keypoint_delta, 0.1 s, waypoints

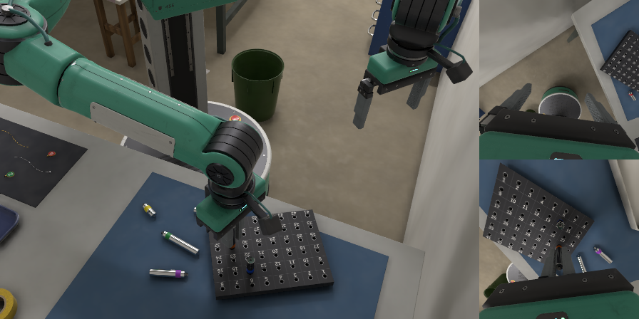R -4 673 420, 0 100 0, -68 0 -74, 12. L 271 550 605, 0 100 0, -90 0 -44, 110. Camera 729, 1 75 66, 100 -1 0

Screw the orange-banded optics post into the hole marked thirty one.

R500502500497500479501500521 L499500500500500500500500499
